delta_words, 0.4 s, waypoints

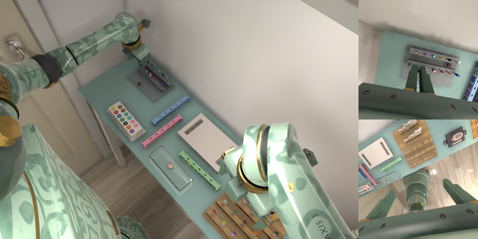R 127 565 156, 0 100 0, 48 0 -87, 110. L -134 856 746, 15 98 14, 68 -1 -73, 7. Base. Camera 932, 1 87 50, 100 -1 0

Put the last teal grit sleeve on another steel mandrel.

R right 0 L down 8 near 1 tipaway 0 close 3
